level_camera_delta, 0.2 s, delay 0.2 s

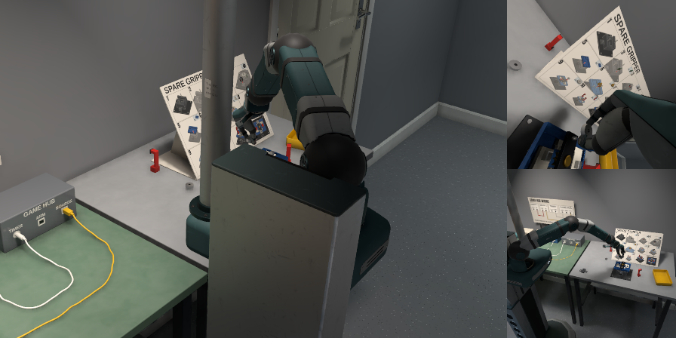R 39 874 1754, 28 94 18, -57 1 82, 10, tips 15 28 124, 15 63 125, 7 44 66. Base. Camera 1017, 3 49 87, 100 -6 0

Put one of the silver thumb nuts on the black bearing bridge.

R513516508500501500490t501504499i501495499m500501500 B500500500
